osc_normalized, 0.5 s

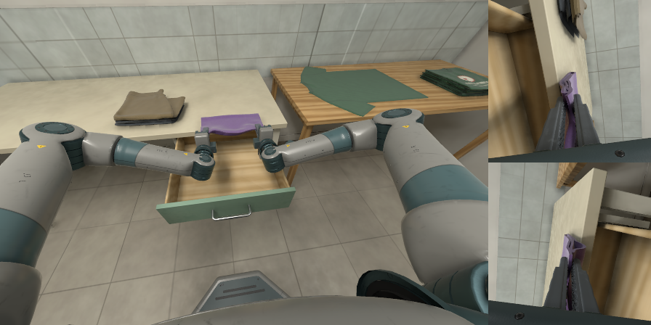R 741 -161 849, 98 0 -21, -21 0 -98, 8. L 742 75 848, 98 0 -20, 20 0 98, 14. Base. Head -8 48. Camera 134 -11 1304, 66 -9 -75, -14 -99 0

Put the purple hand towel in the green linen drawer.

[0.005, -0.005, 0.102, 0.011, 0.139, -0.004, 0.91, -0.002, 0.004, 0.095, -0.011, 0.140, -0.002, 0.88, 0.000, 0.000, 0.000, 0.000, 0.000]
